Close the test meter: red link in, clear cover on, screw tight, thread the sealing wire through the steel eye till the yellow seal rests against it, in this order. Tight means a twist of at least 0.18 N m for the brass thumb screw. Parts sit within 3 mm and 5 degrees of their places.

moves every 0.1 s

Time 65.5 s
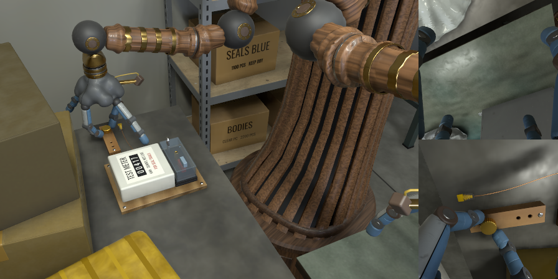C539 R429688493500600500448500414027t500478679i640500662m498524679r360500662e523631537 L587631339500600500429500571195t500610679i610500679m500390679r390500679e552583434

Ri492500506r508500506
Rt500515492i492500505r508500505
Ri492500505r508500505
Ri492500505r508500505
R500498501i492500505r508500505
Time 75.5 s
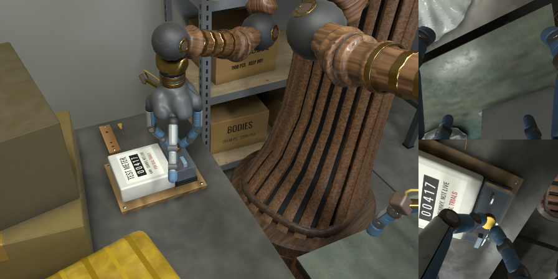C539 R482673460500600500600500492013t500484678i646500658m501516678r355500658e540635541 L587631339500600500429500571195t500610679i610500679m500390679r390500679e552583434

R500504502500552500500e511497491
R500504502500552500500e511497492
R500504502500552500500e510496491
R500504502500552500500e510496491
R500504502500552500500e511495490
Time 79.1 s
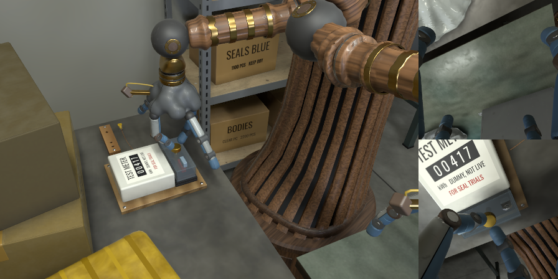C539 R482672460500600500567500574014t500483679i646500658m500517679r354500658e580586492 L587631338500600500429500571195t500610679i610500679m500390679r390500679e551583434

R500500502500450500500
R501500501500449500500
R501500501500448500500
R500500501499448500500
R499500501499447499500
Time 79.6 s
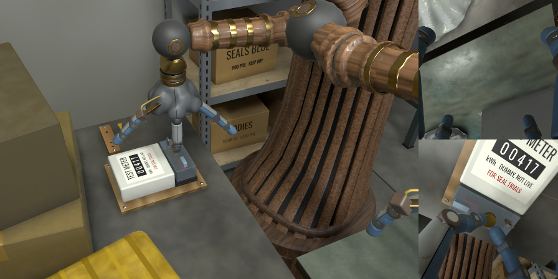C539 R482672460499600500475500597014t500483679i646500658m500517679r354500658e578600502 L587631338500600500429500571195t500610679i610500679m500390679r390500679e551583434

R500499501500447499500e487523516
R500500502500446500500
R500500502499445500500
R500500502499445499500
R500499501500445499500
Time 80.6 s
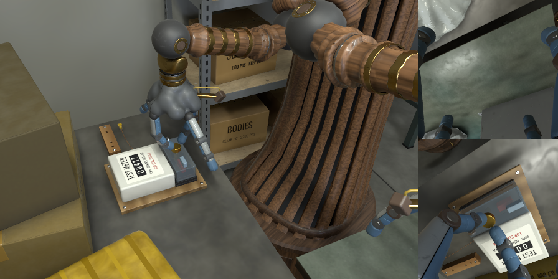C539 R482672460500600500423500436014t500483679i646500658m500517679r354500658e560626526 L587631338500600500429500571195t500610679i610500679m500390679r390500679e551583434

R499499502500446500500
R500499502500447500500e481508511
R500500501500447499500
R500500501500447499500
R499500501499448500500e486505508
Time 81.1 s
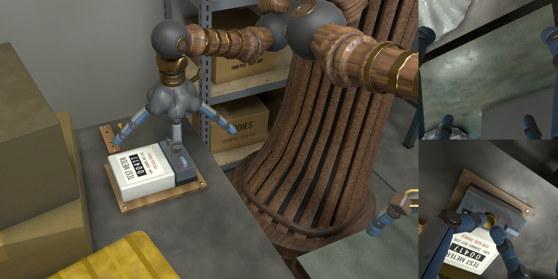C539 R482672460500600501525501403014t500483679i646500658m500517679r354500658e549632534 L587631338500600500429500571195t500610679i610500679m500390679r390500679e551583434

R500499502499449500500
R501499501500449500500
R500499502500450500500
R500499501499450500500e491501504
R500500501499449500500
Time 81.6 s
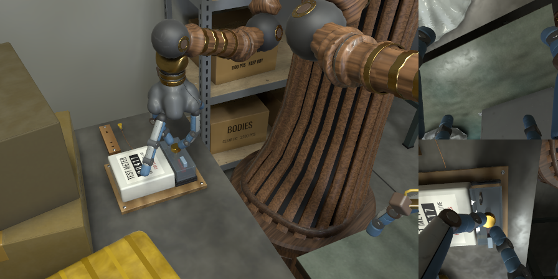C539 R482672460500600500594500467014t500483679i646500658m500517679r354500658e543634539 L587631338500600500429500571195t500610679i610500679m500390679r390500679e551583434

R500499501500449500500
R499499502500450500500
R500501502500460500500
R500505502500480500500
R500506501499495500500
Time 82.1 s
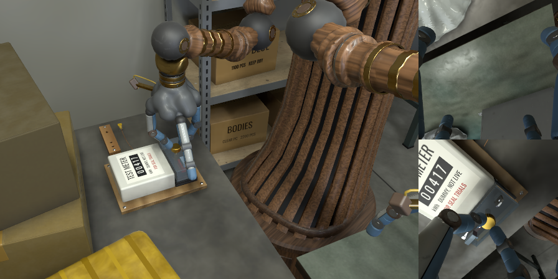C539 R482673460500600500595500533014t500483679i646500658m500516679r354500658e538635542 L587631339500600500429500571195t500610679i610500679m500390679r390500679e551583434

R501504501
R500504501500510500500e504499496
R500504501500529500500e507498493
R500504501500544500500e508498493
R499504501500551500500e508498493
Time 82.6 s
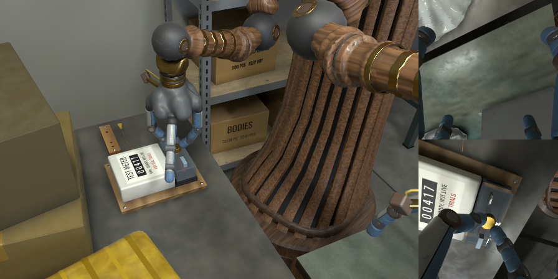C539 R482673460500600500599500486013t500483679i646500658m501516678r354500658e541635540 L587631339500600500429500571195t500610679i610500679m500390679r390500679e552583434

R500504501500552500500m498502501e508497492
R500504502500552500500e509497492
R500504502500552500500m497502501e510496491
R500504502500553500500e511495490
R500504502500553500500m497502502e511495490
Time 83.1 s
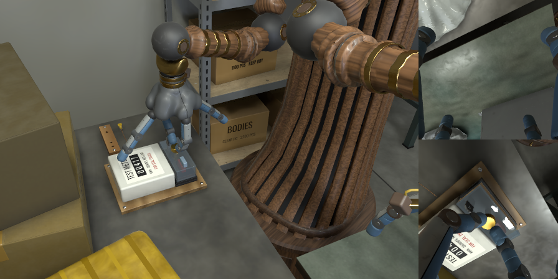C539 R482673460500600499544500410013t500483679i646500658m501516678r354500658e546633537 L587631339500600500429500571195t500610679i610500679m500390679r390500679e551583434

R500504501500553500500e512494488
R500504501500553499500e513493487
R500504502500554499500m497503502e515492486
R500504502501555500500e516491484
R500504502501555500500e517489483
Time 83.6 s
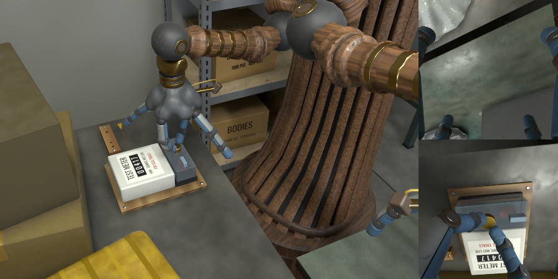C539 R482673459500600499447500415013t500483679i646500658m500516678r354500658e554630530 L587631339500600500429500571195t500610679i610500679m500390679r390500679e551583434

R500504502501556500500m498504502e519487481
R500504502500557500500e520485479
R500504502500557500500e520483478
R501504502501557500500e520480477
R501504502501557500500m499504502e519478476
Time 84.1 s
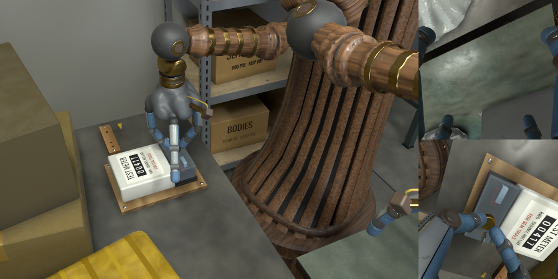C539 R482673460500600500400500505013t500483679i646500658m499516678r354500658e565621520 L587631339500600500429500571195t500610679i610500679m500390679r390500679e551583434

R501504502500557500500e518476476
R501504502500557500500
R501504502501557500500
R501504502501556500500
R501504502500555500500m500504503
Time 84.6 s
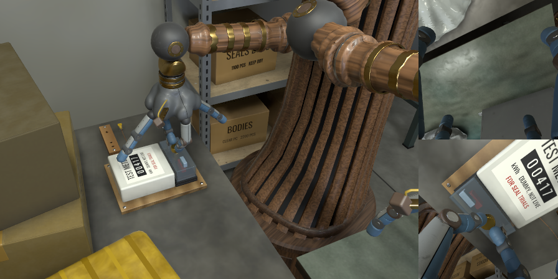C539 R481673460500600500455500589014t500484679i646500658m499517679r354500658e575607507 L587631339500600500429500571195t500610679i610500679m500390679r390500679e551583434

R502504501500554500500t500499501
R502504501500554500500
R501504501500554500500
R501504501500554499500
R502504501500554499500
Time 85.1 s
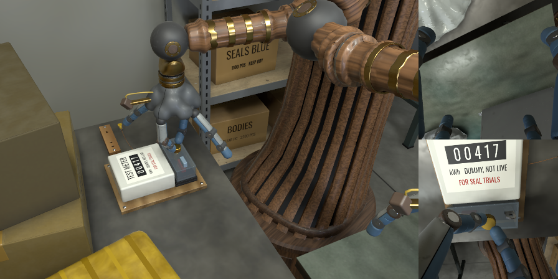C539 R481673460501600499552500585014t500483679i646500658m501517679r354500658e579592496 L587631339500600500429500571195t500610679i610500679m500390679r390500679e551583434

R502504501500551500500
R502500501500534500500m498503502
R501496501500514500500
R501496502
R501497502m500499499
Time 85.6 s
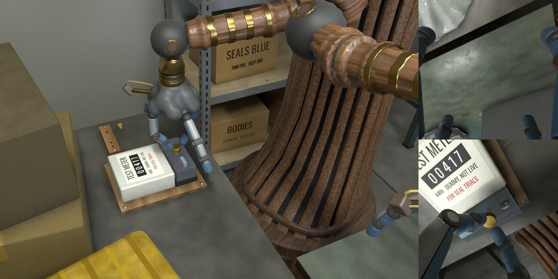C539 R482672460500600500582500557017t500483679i646500658m499520681r354500658e580584491 L587631338500600500429500571195t500610679i610500679m500390679r390500679e551583434

Rt500500499m501497498
hold
R500499501500499500500
R500499501500483500500
R500500502500462500500
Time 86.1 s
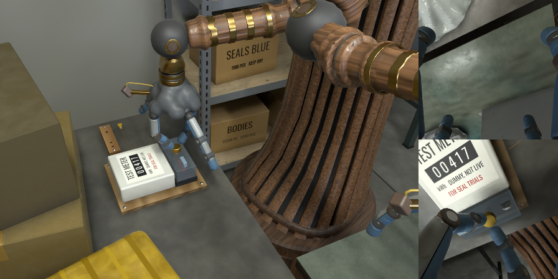C539 R482672460500600500570500571015t500483678i646500658m500517679r354500658e580586492 L587631338500600500429500571195t500610679i610500679m500390679r390500679e551583434

R500500502500451500500
R501500502500449500500
R501500501499449500500
R500500501499448500500
R499499501500447500500
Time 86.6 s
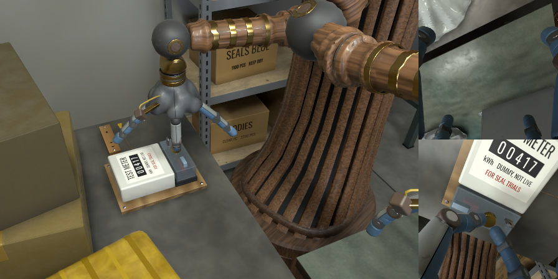C539 R482672460500600500489500599015t500483679i646500658m500517679r354500658e578600502 L587631339500600500429500571195t500610679i610500679m500390679r390500679e551583434

R500500501500447500500e488524516
R500500501499447499500
R500499502499446499500
R499499502499445500500
R500500502500444500500
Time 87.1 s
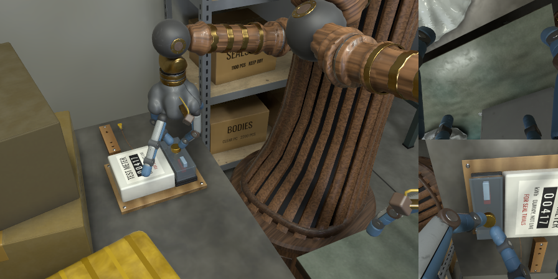C539 R482672460499600500405499531015t500483679i646500658m500517679r354500658e571615513 L587631339500600500429500571195t500610679i610500679m500390679r390500679e551583434

R500500502500444499500
R499500501500444499500e478518518
R499500501499444499500
R500500501499445499500
R500500502499445500500e479513516
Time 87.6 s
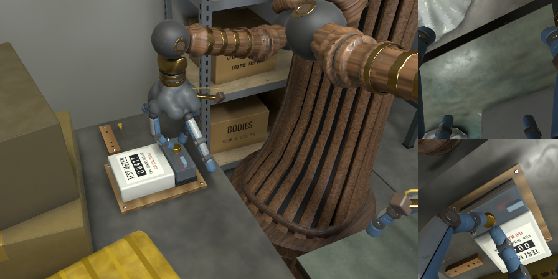C539 R482672460500600500428500431015t500483679i646500658m500517679r354500658e559626526 L587631338500600500429500571195t500610679i610500679m500390679r390500679e551583434

R499500502499446500500
R500499501500447500500
R500500501500447500500e482507510
R500500501500447499500
R499499502500448499500
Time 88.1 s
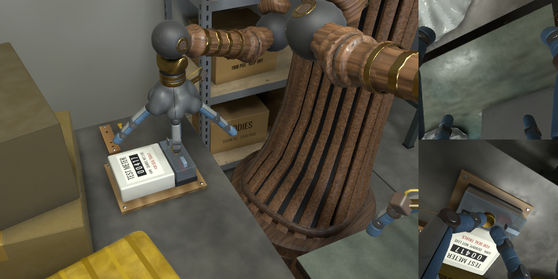C539 R482672460500600501521501402015t500483679i646500658m500517679r354500658e549631534 L587631338500600500429500571195t500610679i610500679m500390679r390500679e551583434

R499499502499449500500e487504507
R500499501499449500500
R501499501499450500500
R500500502500450500500
R500500502500449500500e491501503
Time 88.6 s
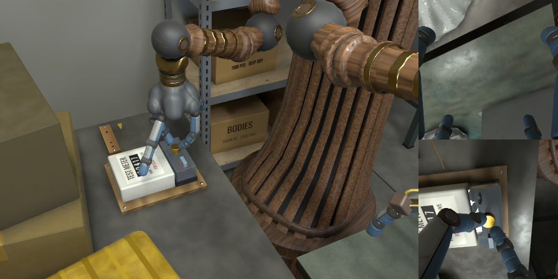C539 R482672460500600500593500463015t500483679i646500658m500517679r354500658e542634539 L587631339500600500429500571195t500610679i610500679m500390679r390500679e551583434

R500499501499449500500
R500499501499450500500
R500501502500456500500
R500504502500475500500
R500505501
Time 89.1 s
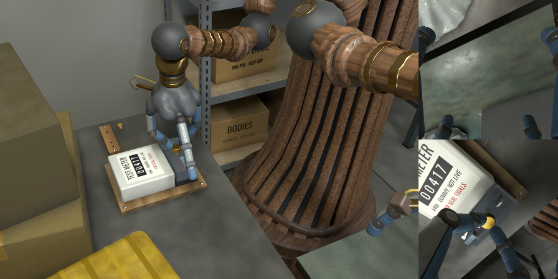C539 R482673460500600500595500532015t500483679i646500658m500517679r354500658e538635542 L587631339500600500429500571195t500610679i610500679m500390679r390500679e551583434

R500504501
R500504501500507500500
R500504501500525500500t500500501e506498494
R500503501500542500500e509498493
R500503501500550500500
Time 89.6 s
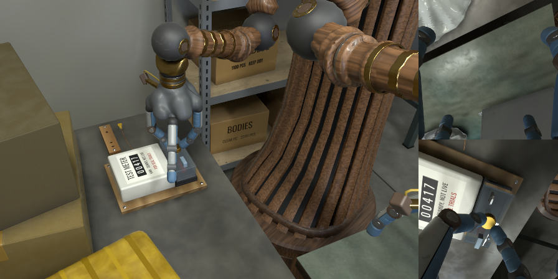C539 R482673460500600500599500490014t500483679i646500658m501516679r354500658e540635540 L587631339500600500429500571195t500610679i610500679m500390679r390500679e552583434

R500504501500552500500m498501500
R500504502500552500500e510497492
R500503502500552500500m497501501e512496490
R500503501500552500500
R500504501500552500500m497500501
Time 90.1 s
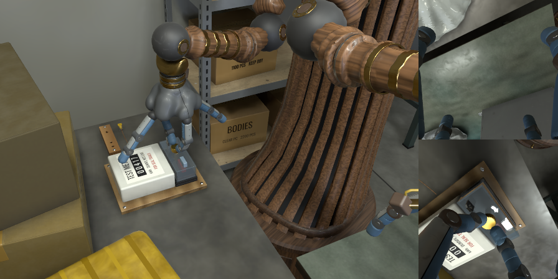C539 R482674460500600500548500412014t500483679i646500658m501517679r354500658e546633537 L587631339500600500429500571195t500610679i610500679m500390679r390500679e551583434

R500504502500553499500e512494489
R500503502500554499500e515493486
R500504501500554500500
R500504501500554500500
R500504502500554500500e518489483
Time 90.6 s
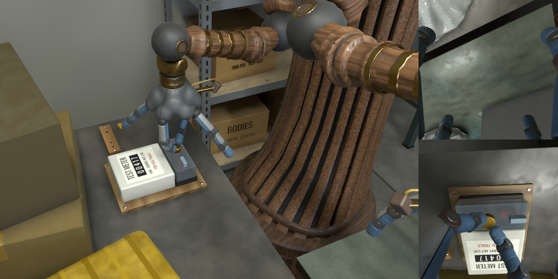C539 R482674460500600499451499413014t500483679i646500658m500516679r354500658e553630532 L587631339500600500429500571195t500610679i610500679m500390679r390500679e551583434

R500504502501556500500m498501501e521486480
R501504501501557500500e520485479
R500504501500557500500e520483479
R500504502500557500500e520481478
R501504502500557500500e520479476
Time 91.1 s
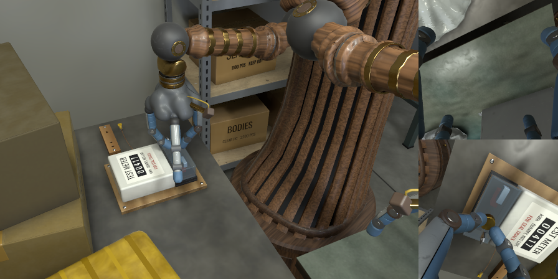C539 R482674460500600499400500500014t500483679i646500658m499517679r354500658e565622521 L587631339500600500429500571195t500610679i610500679m500390679r390500679e551583434

R501504502500557500500
R501504502501557500500
R501504502501557500500t500499500m500501501
R501504502500556500500
R501504502500555500500
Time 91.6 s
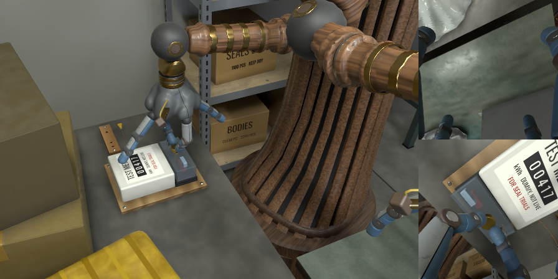C539 R481674460500600499452501588014t500483679i646500658m499517679r354500658e574609508 L587631339500600500429500571195t500610679i610500679m500390679r390500679e551583434

R501504501501554500500m500501500
R501504501501554500500
R501503501500555500500
R501503501500555500500
R501503501500553500500t500499501
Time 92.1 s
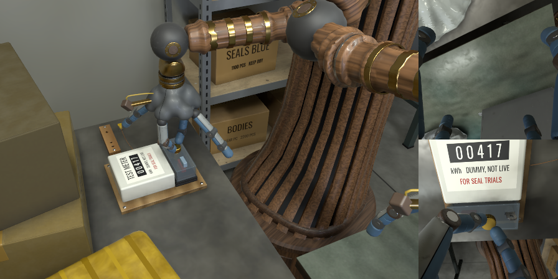C539 R481674460500600500549500587015t500484678i646500658m500518679r354500658e579594497 L587631339500600500429500571195t500610679i610500679m500390679r390500679e551583434

R501503501500552500500m499500501
R501500501501538500500
R501496501501517500500
R501495502m498499500
R502496502500501500500
